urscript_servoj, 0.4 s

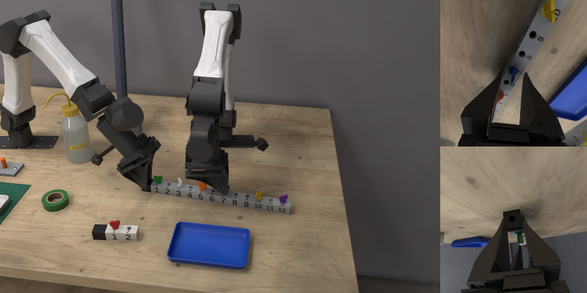R joints 58 21 109 13 80 -14, 278 94 20, 15 59 -79, -97 25 0, 25. L joints 10 2 120 58 90 -81, 327 298 45, 1 0 -100, 100 -1 1, 32. Camera 1117 256 710, -82 3 -57, 3 100 1
servoj([1.0196, 0.3606, 1.9083, 0.2340, 1.3882, -0.2425]) # right
rq_move(171) # right
servoj([0.1700, 0.0343, 2.0950, 1.0054, 1.5683, -1.4064]) # left
rq_move(145) # left

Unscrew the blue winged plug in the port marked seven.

rq_move(206) # right
servoj([0.1696, 0.0377, 2.0925, 1.0049, 1.5686, -1.3775]) # left
rq_move(255) # left
